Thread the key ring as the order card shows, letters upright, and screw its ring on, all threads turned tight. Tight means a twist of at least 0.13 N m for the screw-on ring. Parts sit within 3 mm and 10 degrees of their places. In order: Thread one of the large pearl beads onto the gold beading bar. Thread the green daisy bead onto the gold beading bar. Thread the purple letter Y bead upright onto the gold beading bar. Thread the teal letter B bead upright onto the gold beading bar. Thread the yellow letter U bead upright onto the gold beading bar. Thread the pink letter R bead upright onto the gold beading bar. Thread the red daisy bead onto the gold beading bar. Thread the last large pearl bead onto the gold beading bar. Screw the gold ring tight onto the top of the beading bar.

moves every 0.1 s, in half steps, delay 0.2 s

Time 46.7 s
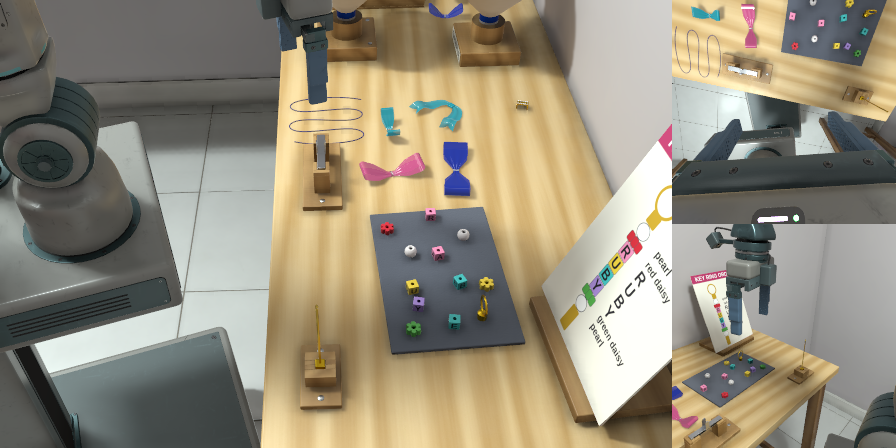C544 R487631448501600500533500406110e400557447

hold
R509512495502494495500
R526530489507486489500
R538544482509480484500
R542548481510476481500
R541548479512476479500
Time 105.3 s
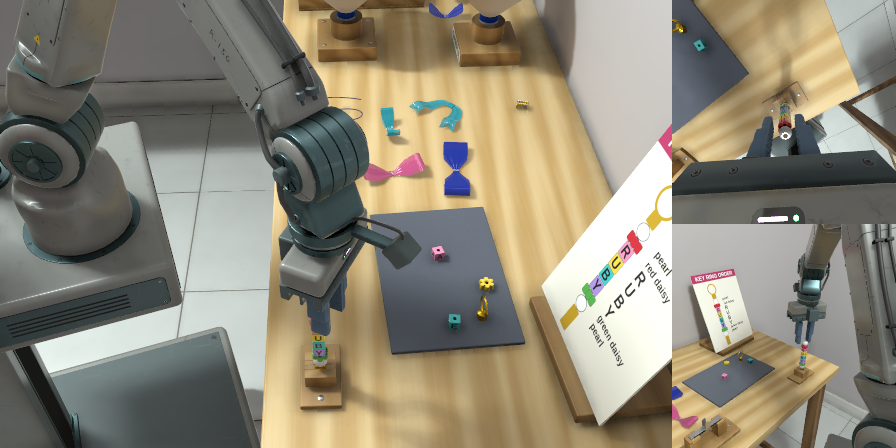C544 R495668383500600500457500410027e444566440

R561516527500536500500
R560518531499536498500
R558518532499536498500
R558518532500536500500
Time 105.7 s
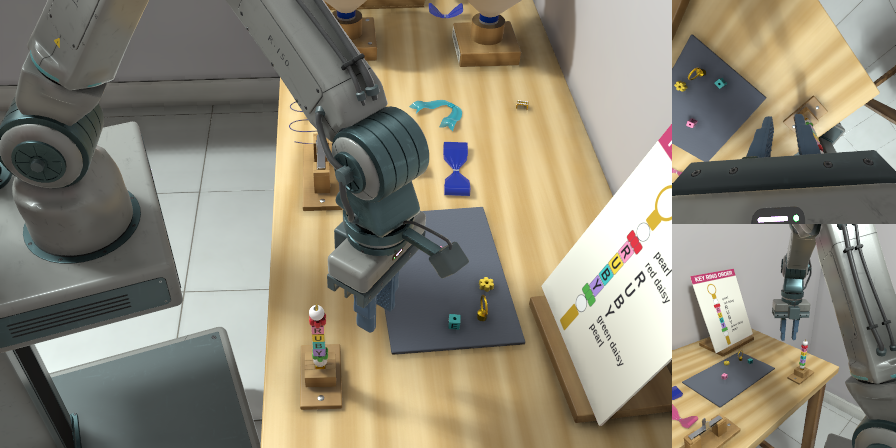C544 R509670387500600500437500422027e454571443

R558520532500536500500
R556522533500536500500
R555522533500536500500
R554524532502534499500
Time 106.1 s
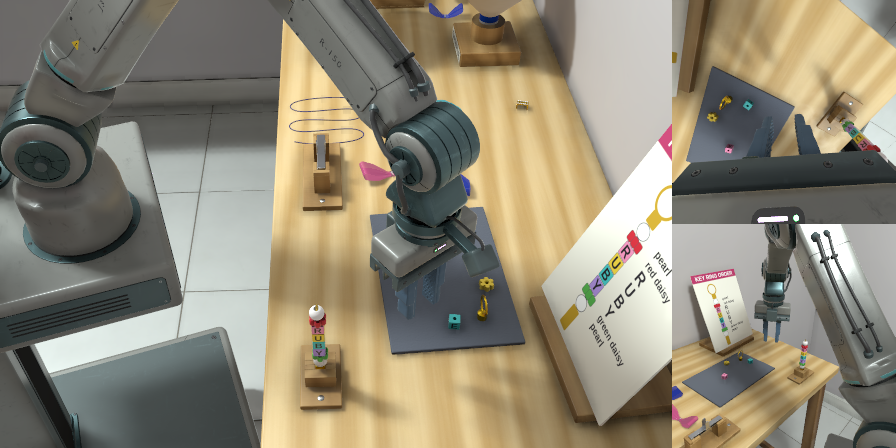C544 R521674394500600500419500442027e463577447

R554524532501534497500
R554526532499536498500
R554528532500536500500
R546528526500530500500
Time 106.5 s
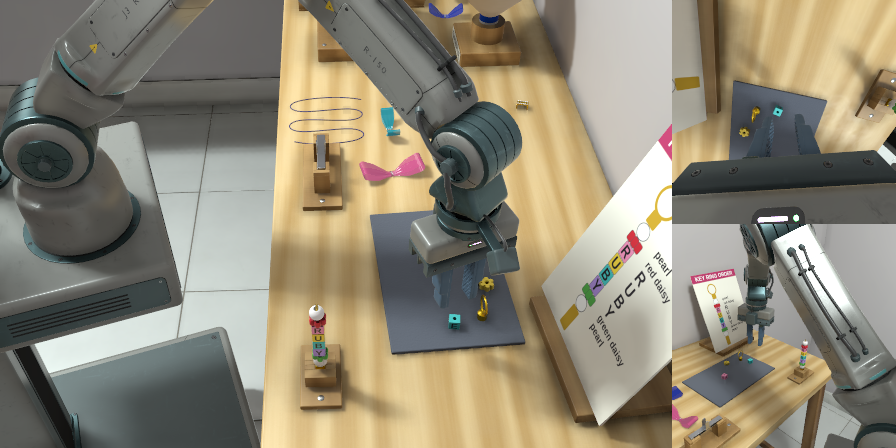C544 R533679401501600500406501465027e471584451

R535524519500524500500
R519514512499514498500
hold
hold
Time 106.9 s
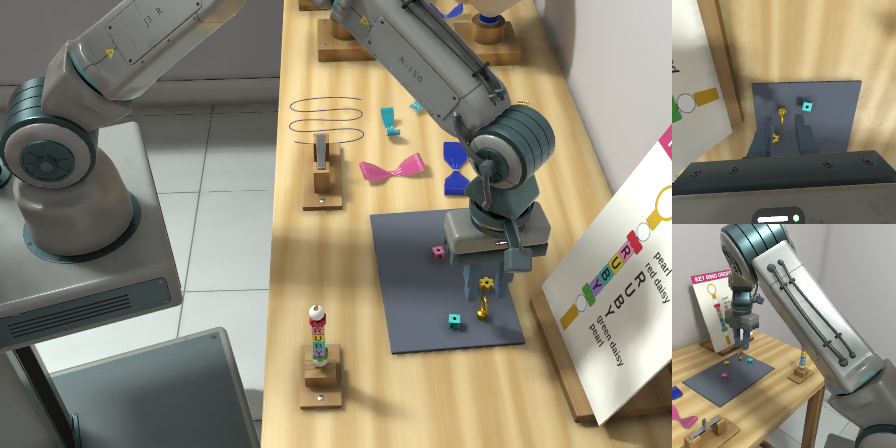C544 R543685407500600500401500487027e478592455

hold
R496504499500508500500
R494512500500516500500
R494526500500512500500
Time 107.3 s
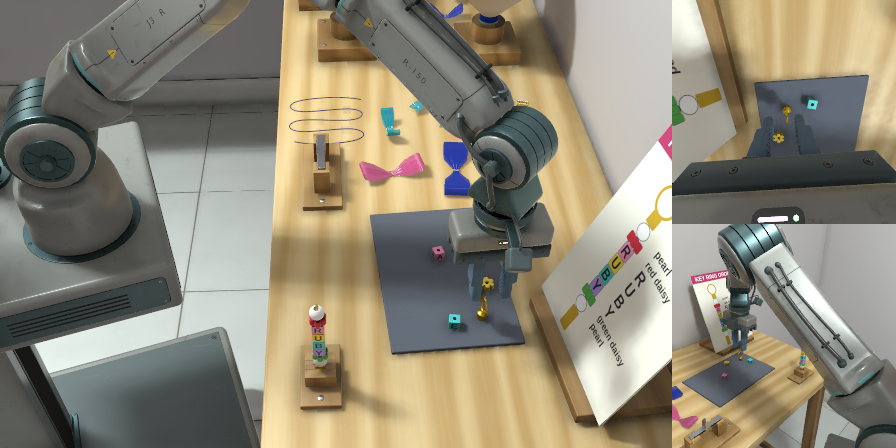C544 R544686407501600500401501489027e478593455

R497536499e515518505
R499532498
R500520500
hold
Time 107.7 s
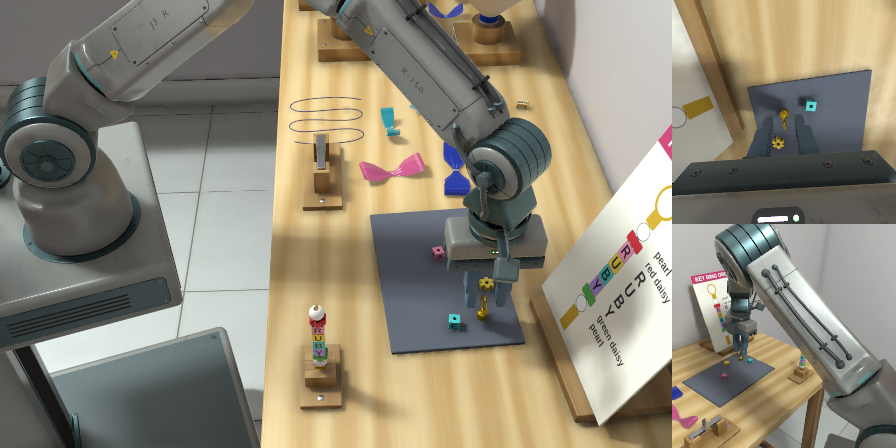C544 R543691407501600500400501496027e480595456

R500502500
hold
hold
R500500500500500500473
hold
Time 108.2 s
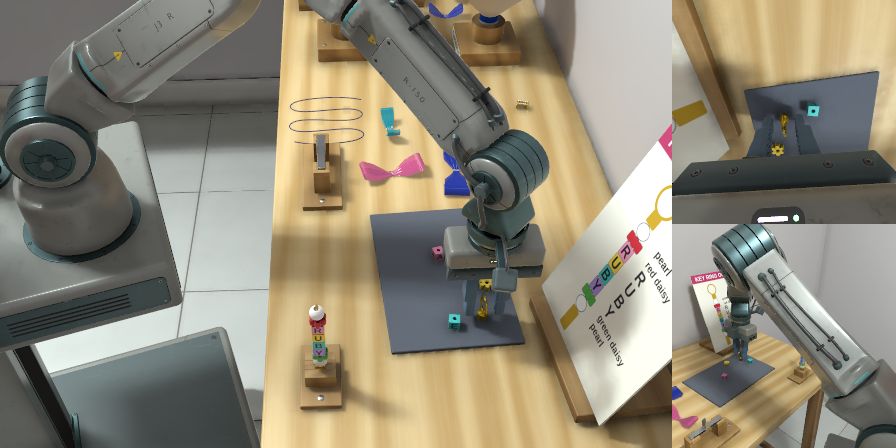C544 R543693407501600500400501496027e481596457

hold
hold
R497488499500496500500
R490468495500490500500
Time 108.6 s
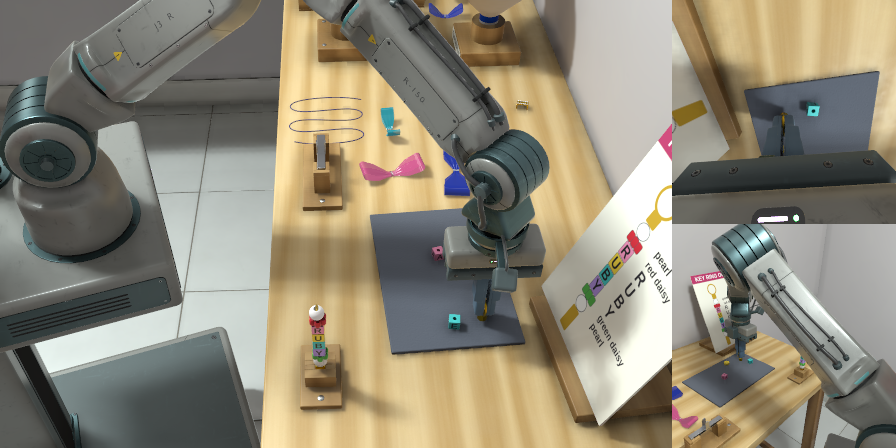C544 R543693407501600500400501496003e481596457

R482454492500482500500
R476454492500472500500
R471458489501464502500
R470460487501462502500
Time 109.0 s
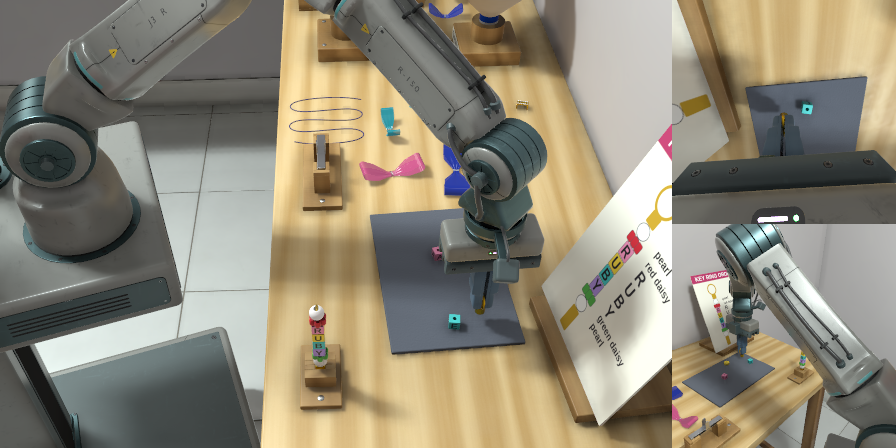C544 R541688406501600500401501489003e478592456

R467462486500462500500
R466466487500462500500
R466466487500462500500
R465468485500464500500
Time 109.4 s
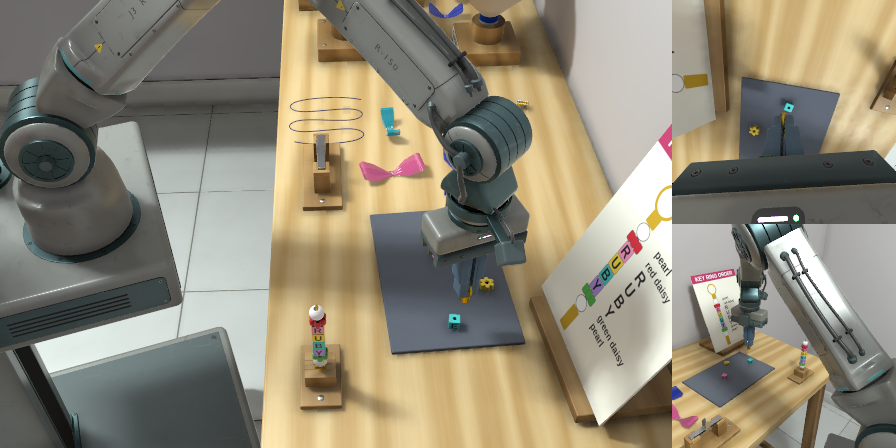C544 R534679404501600500407501463003e471584453

R462468484500464500500
R462470484501462502500
R462472484501462502500
R462472484500464500500
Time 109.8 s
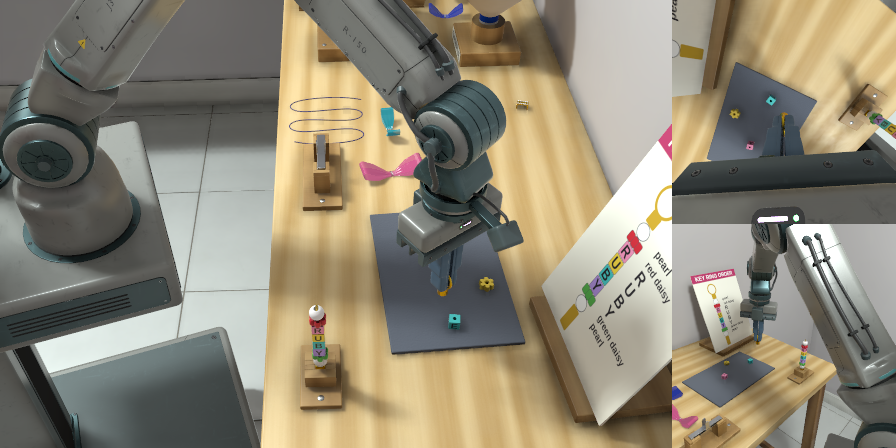C544 R527672400501600500421501439003e463577450

R460472485500464500500
R458474483498462501500
R458478483498462501500
R458478483500464500500
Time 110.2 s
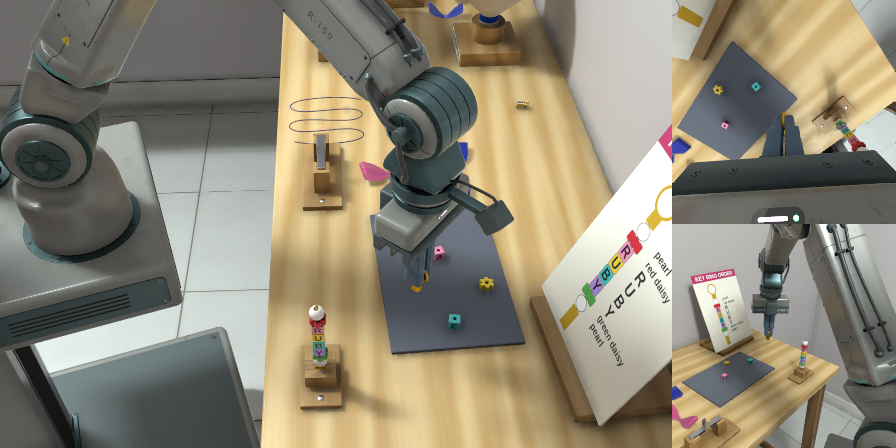C544 R518666397501600500441501419003e455572447

R457478481500464500500
R457480481500464500500
R455484482501462502500
R455486482501462502500
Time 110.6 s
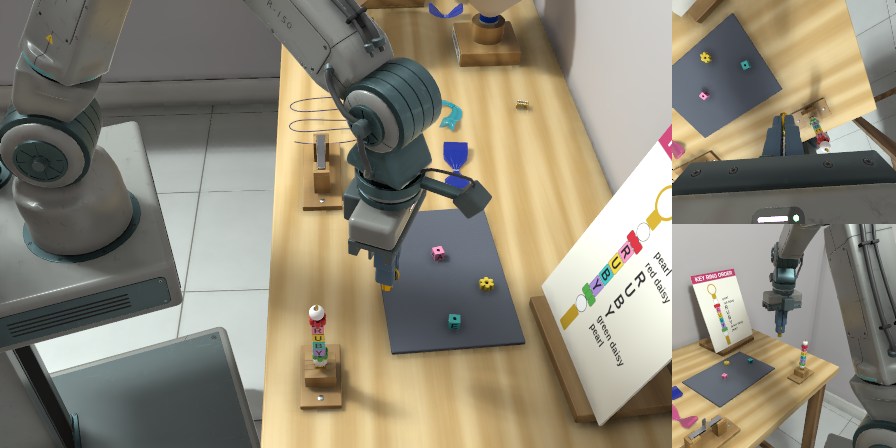C544 R509661393501600500465500406003e447567444

R455488480500464500500
R455490480500464500500
R455492482500464500500
R458496483500466500500
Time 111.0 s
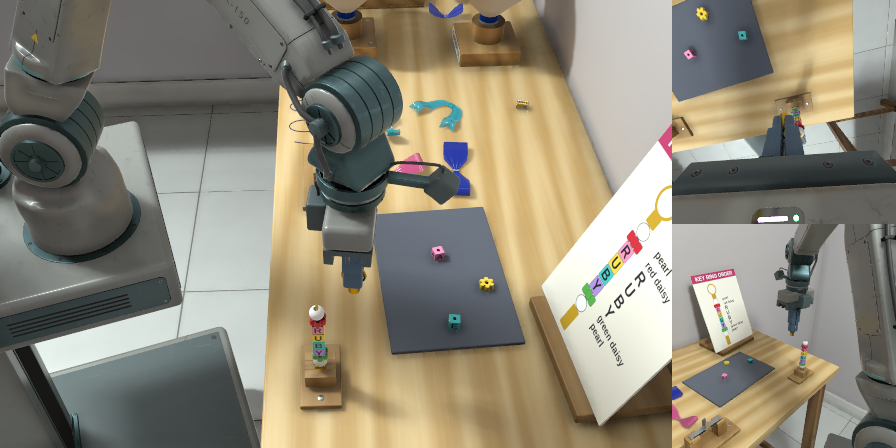C544 R500658389501600500492500400003e439563442

R466500487500474500500
hold
R497500499
hold
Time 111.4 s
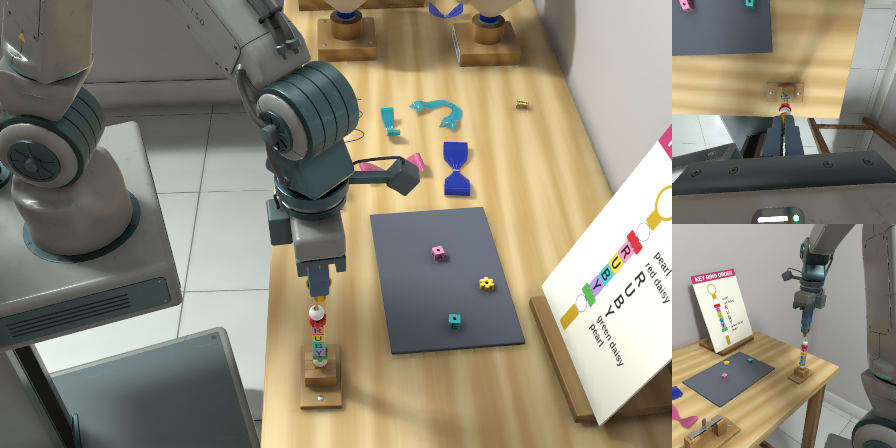C544 R491657386501600500516500401003e433561440

R500500500500500500500
R499504498
R501512497
R502516499
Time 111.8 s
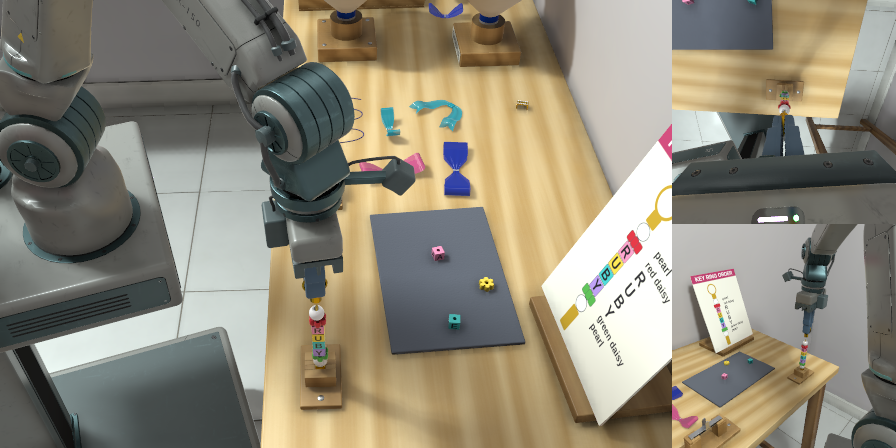C544 R490657385501600500518500402003e433561440

R500514500
R500510500
R500508500
R500508500500522500500
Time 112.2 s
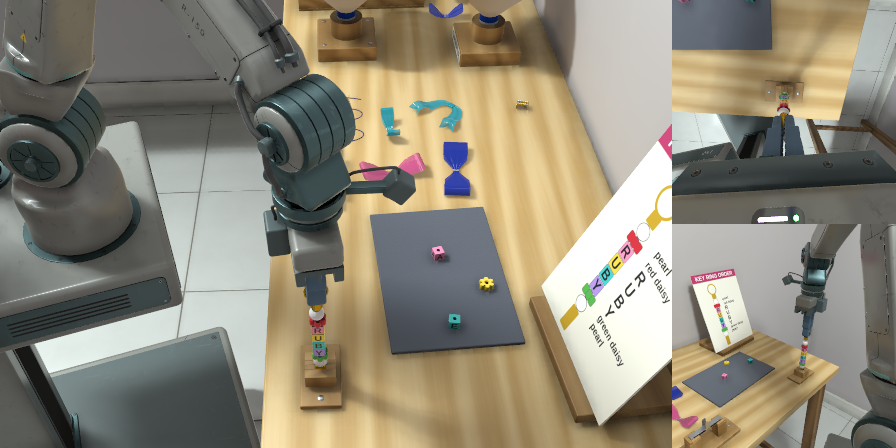C544 R491660385501600500517500402003e434562440

R498504501500566500500
R498504501500598500500e512504517
R501504502500608500500
R501504502501608502500
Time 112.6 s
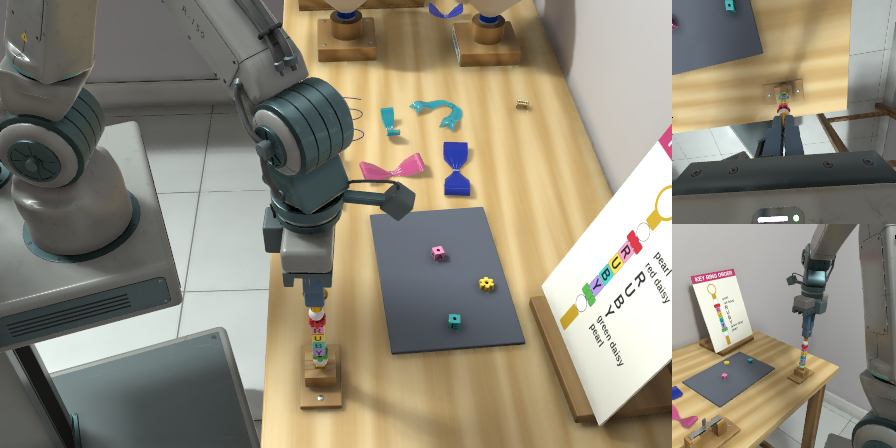C544 R490661385501600500487500401003e435562440

R500504500500608500500
R500504500500610500500
R500504500500610500500
R500504500501610502500
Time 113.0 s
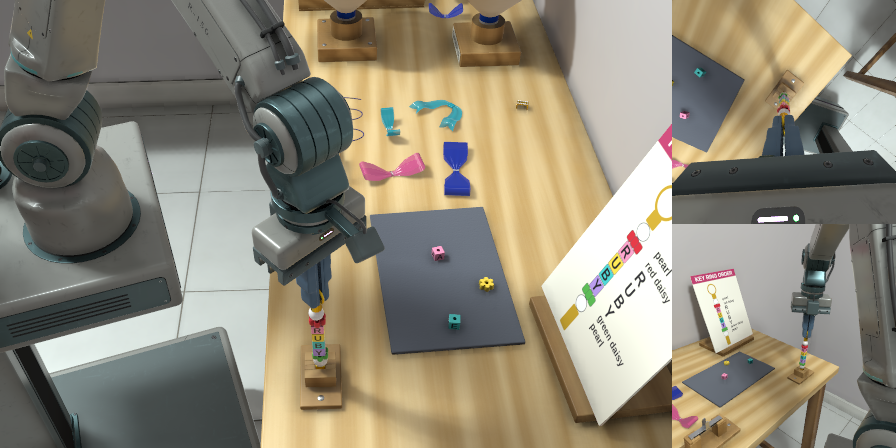C544 R491661385501600500421501439003e438563444

R500504500500610500500
R501504502500610500500
R501504502500608500500e530514530
R500504500501608502500
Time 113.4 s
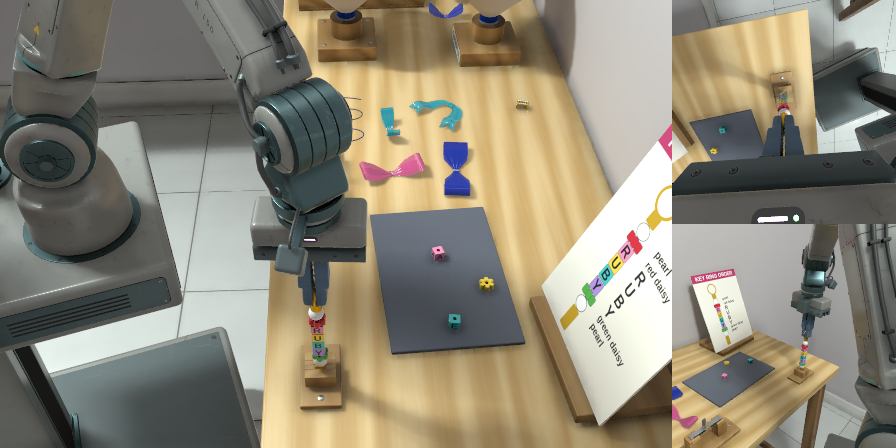C544 R491661385501600500401501514003e441564447

R500504500501610502500
R500504500500610500500
R500504500500610500500
R503504501500610500500
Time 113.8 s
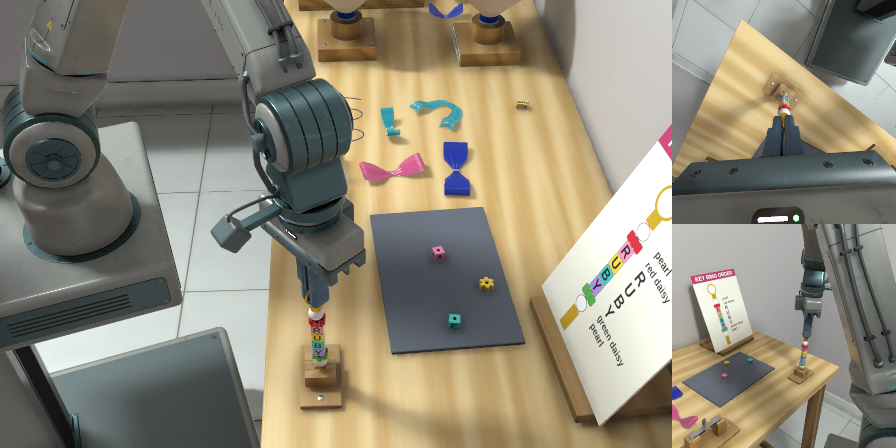C544 R491661385501600500441501581003e447567453

R503504501501610502500
R502504499500608500500
R500504500500608500500e553544536
R500504500500586500500
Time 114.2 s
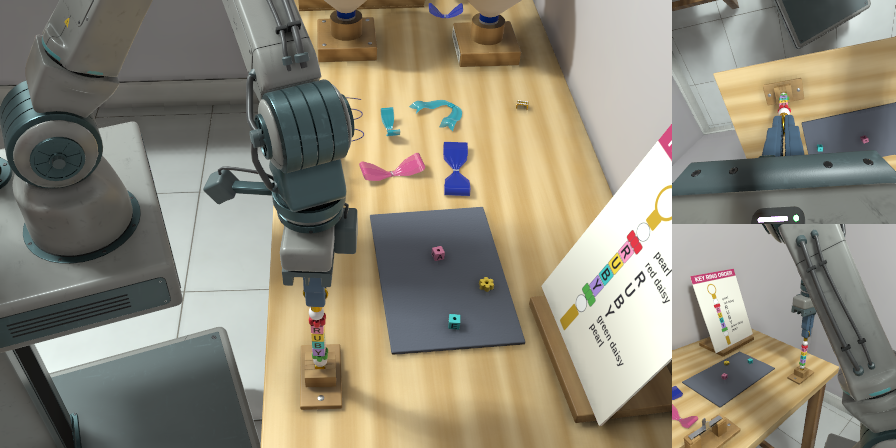C544 R491661385501600500516500599003e455573460

R502504499500544500500
hold
R500504500
hold
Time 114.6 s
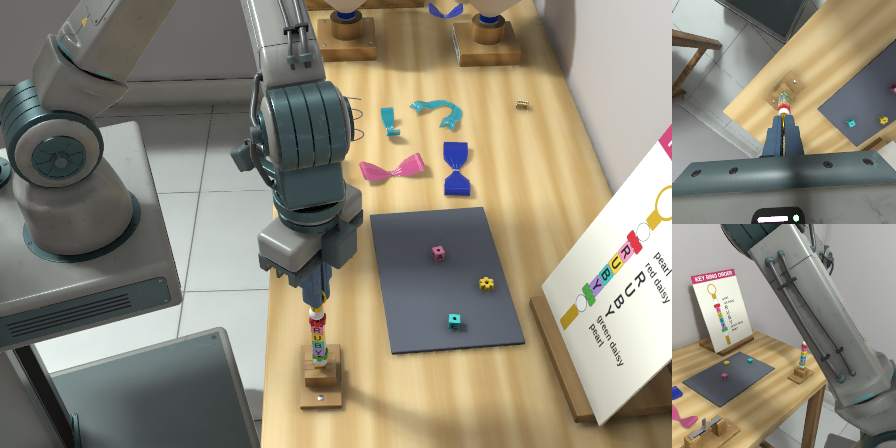C544 R491661385501600500560500580003e463579466

R500500500500500500500
hold
hold
hold
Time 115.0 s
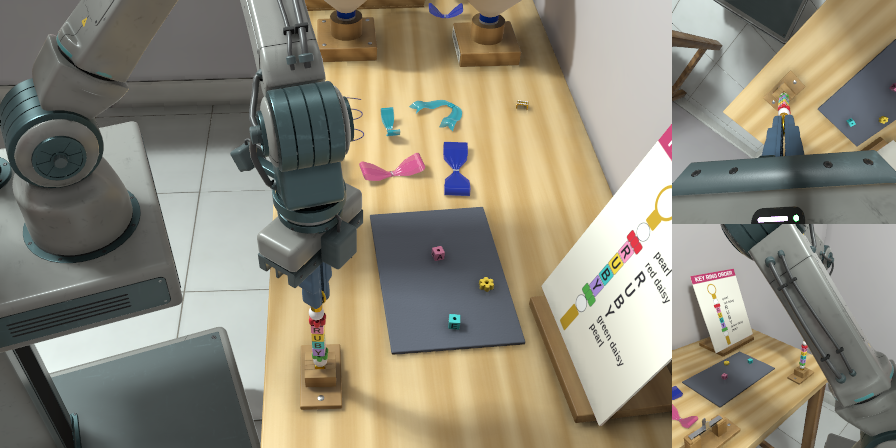C544 R491661385500600500560500580003e463579466

R500500500500500500534
hold
hold
hold
R500500500500484500500
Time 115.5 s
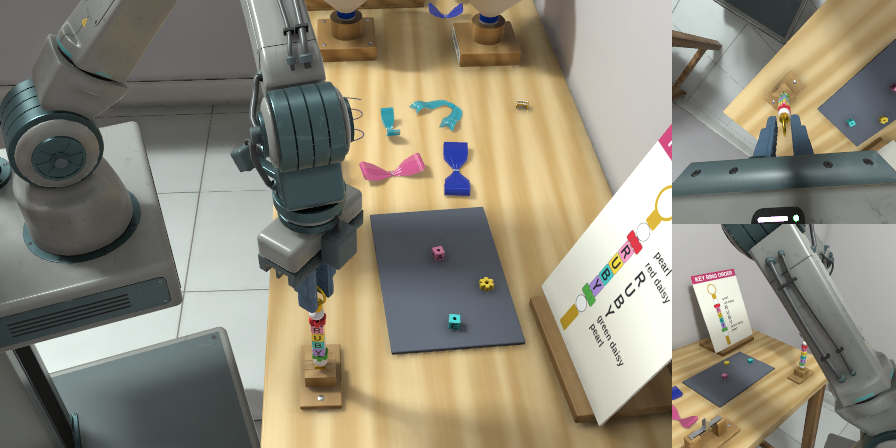C544 R491661385501600500560500580032e463579466

R500502500500442500500
R498502501500404500500
R498502501499388498500
R499500503499386498500
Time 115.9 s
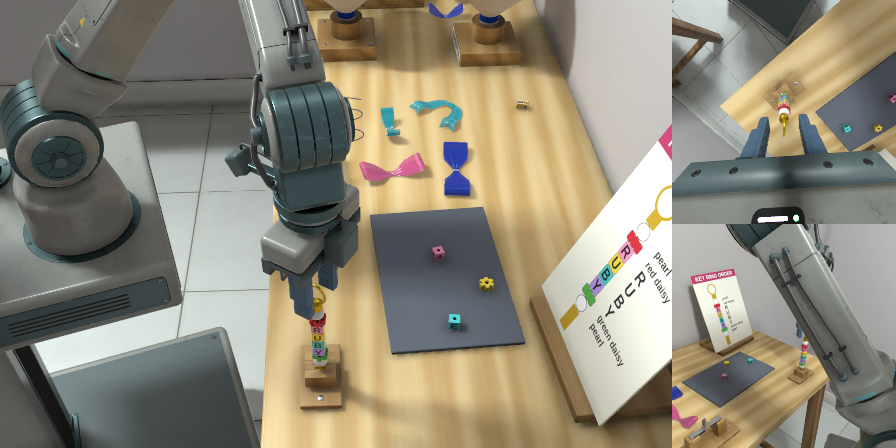C544 R491661385500600500544500590037e461577464

R500500500500386500500
R500498500500386500500
R502498499500388500500
R500500500500388500500
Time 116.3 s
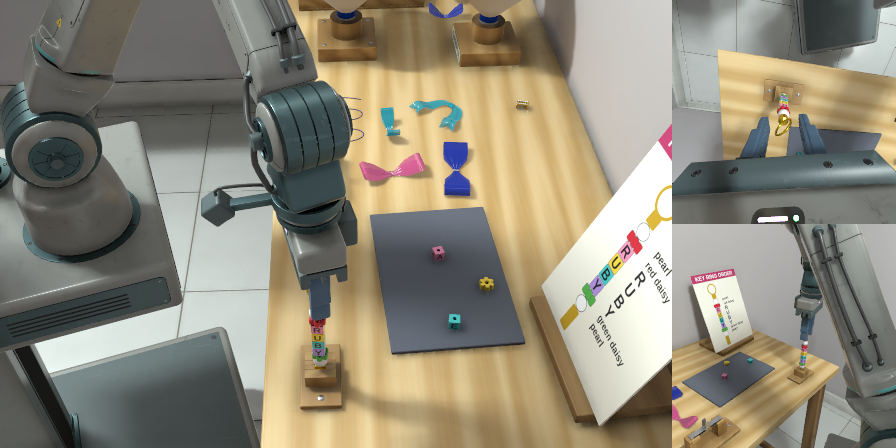C544 R491662386501600500464500593037e451569456

R500500500499386498500
R498500501499386498500
R497500499500386500500
R502500499500386500500
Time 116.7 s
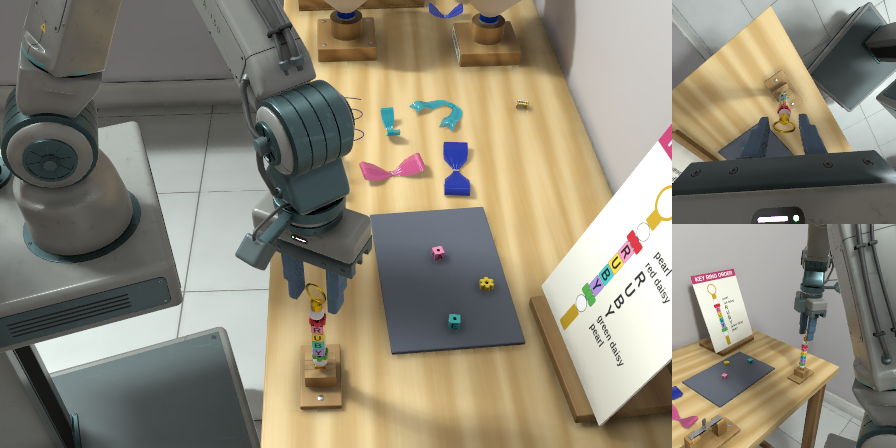C544 R491662385501600500406501535037e443565449

R502500499500388500500
R500498500500388500500
R500500500500386500500
R500500500499386498500
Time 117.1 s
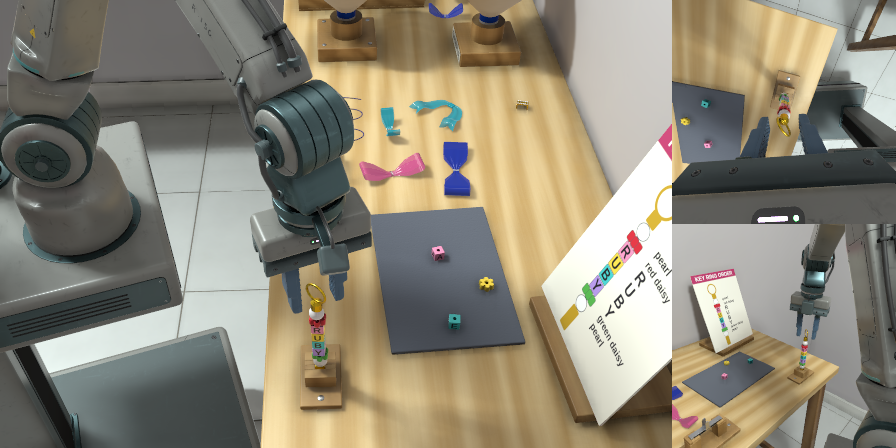C544 R491661385501600500411501454037e438563444

R500500500499386498500
R500500500500386500500e495498493
R502500499498386501500
R501500502498386501500
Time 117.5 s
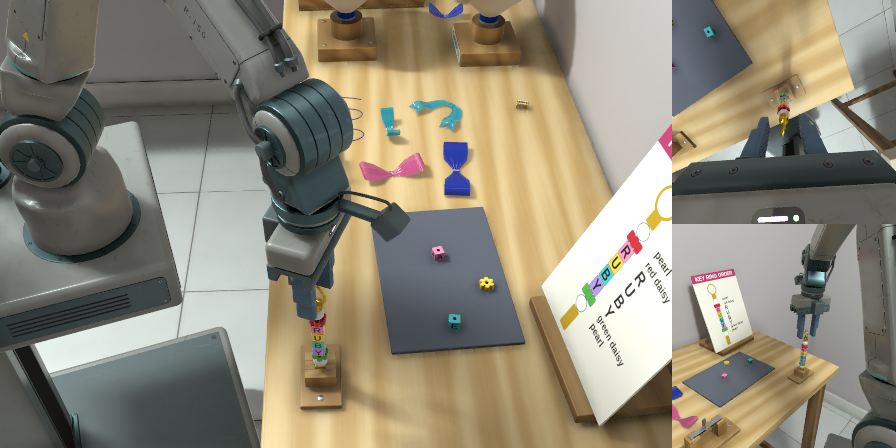C544 R491661385501600500475501403037e435562441

R498500501500388500500
R500500500500388500500
R502500499499386498500
R500498500499386498500
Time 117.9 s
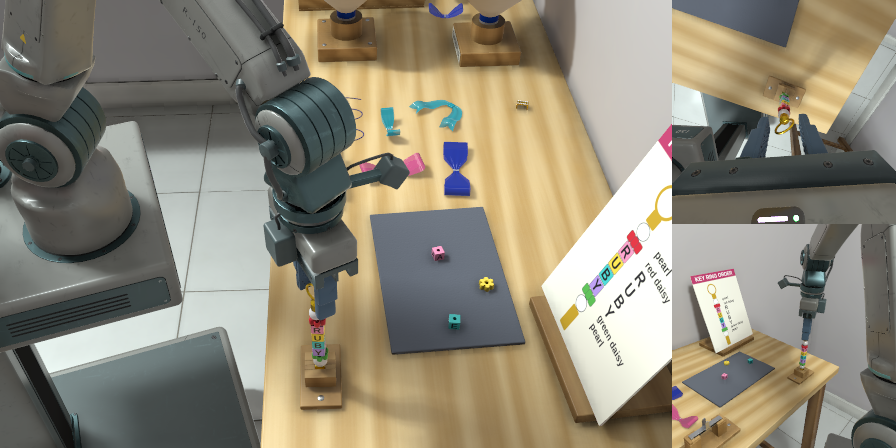C544 R491661385500600500555500416037e434562439

R500500500500386500500
R501500502500386500500
R501500502500386500500
R498500501500400500500
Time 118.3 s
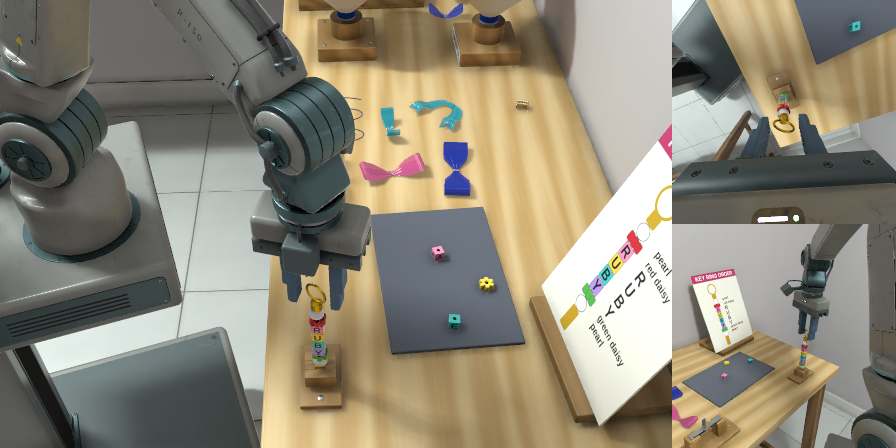C544 R491661385501600500599499485037e432561437

R500500500500436500500
R500500500500466500500
R500500500500478500500
R500500500500480500500
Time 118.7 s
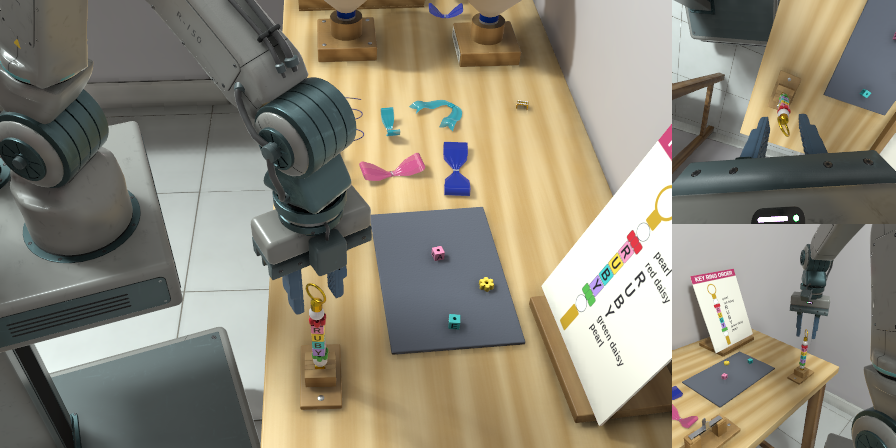C544 R491661385500600500586500551037e431561435

R500500500500480500500
R500500500500480500500e491500493
R498500501500480500500e482498481
R497500499500480500500e476498468
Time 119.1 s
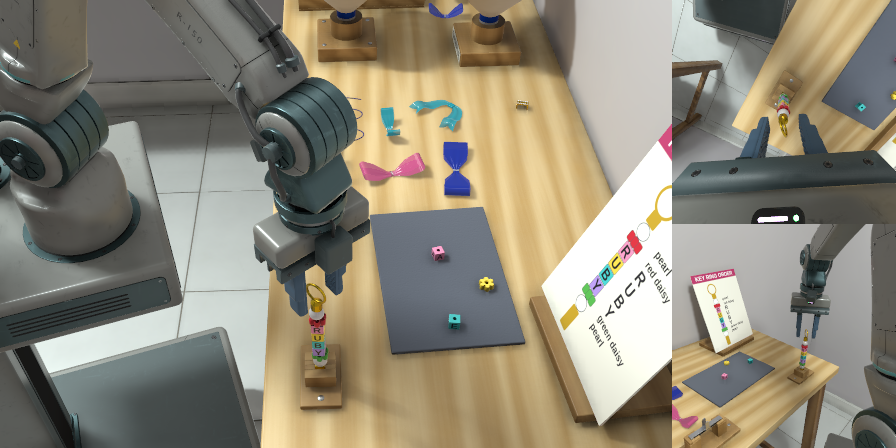C544 R491661385500600500577500564037e431561435

R500500500500478500500e472500463
R500500500500478500500e471502460
R503498501499484498500e476502468
hold
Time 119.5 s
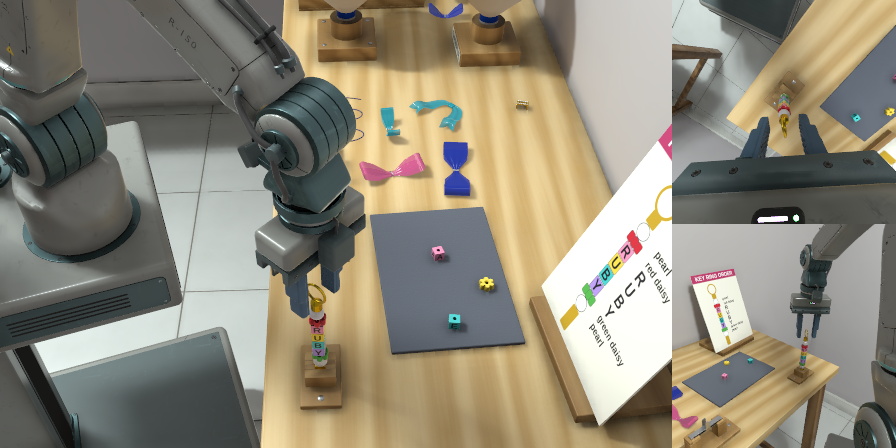C544 R491662385500600500566500575037e426561429

R501500502
hold
hold
R500500500502500499463
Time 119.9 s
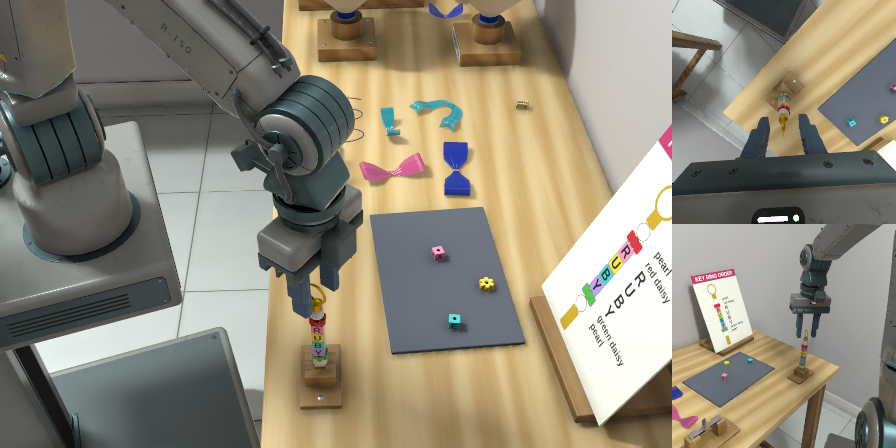C544 R491661386501600499561500580037e423561425

hold
hold
hold
R501500502500524500500
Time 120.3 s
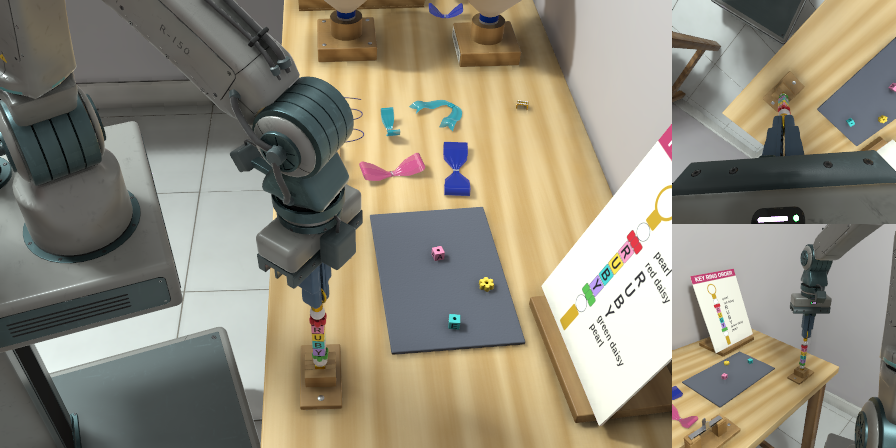C544 R491661385501600500561499579003e423562425

R501500502500568500500
R502500499500602500500
R502500499502612499500
R500500500502614499500
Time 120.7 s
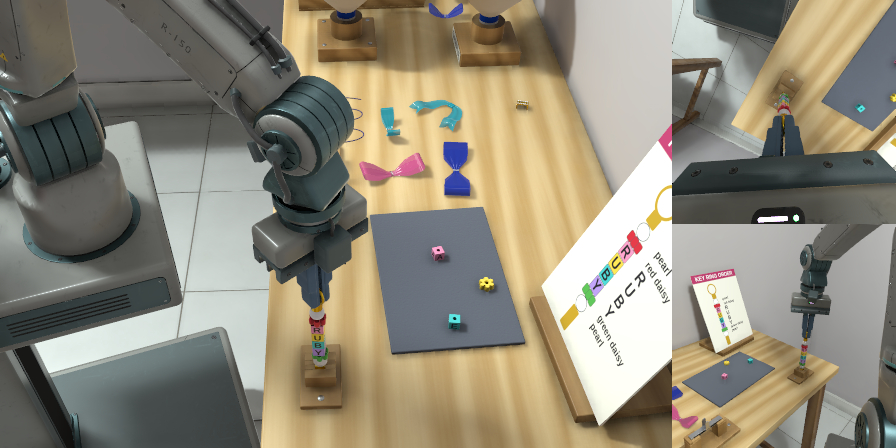C544 R491661385501600499583500556003e424561426

R500500500500614500500
R500500500500614500500
R500500500502614499500
R500500500502614499500
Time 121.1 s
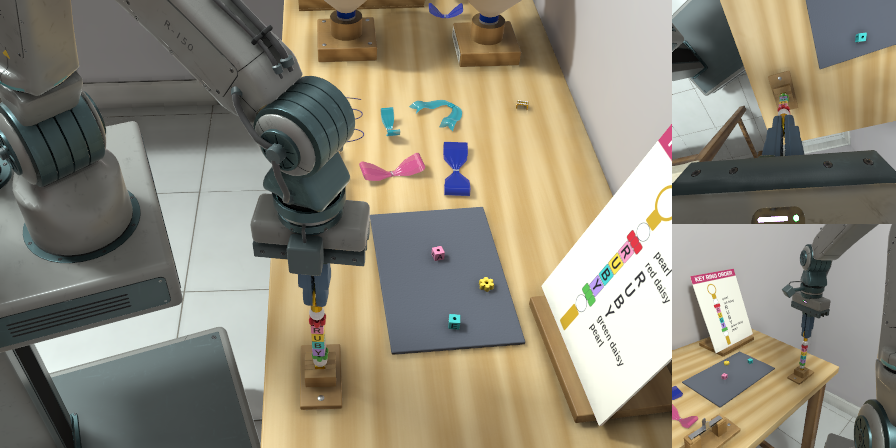C544 R491661385501600499597499476003e425561427

R500500500502614499500
R500500500502614499500
R500500500502614499500
R500500500501614502500e503500501
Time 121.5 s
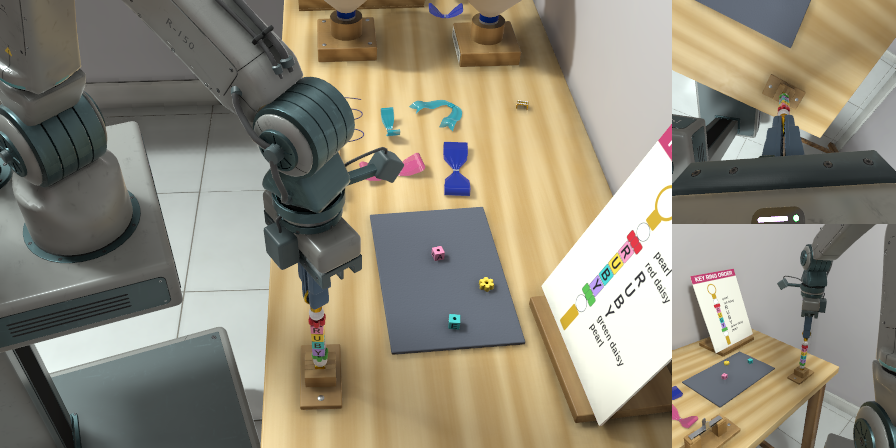C544 R491661385501600500547499412003e426561429

R500500500501614502500
R500500500502614499500
R498500501500614500500
R499500503500614500500
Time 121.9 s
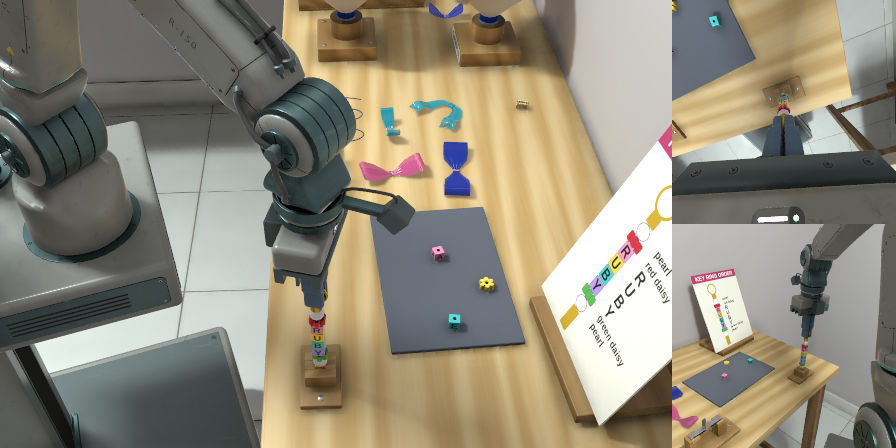C544 R491661385501600500466500406003e427561430

R500500500502614499500
R500500500503614501500
R501500502503614501500
R501500502500614500500
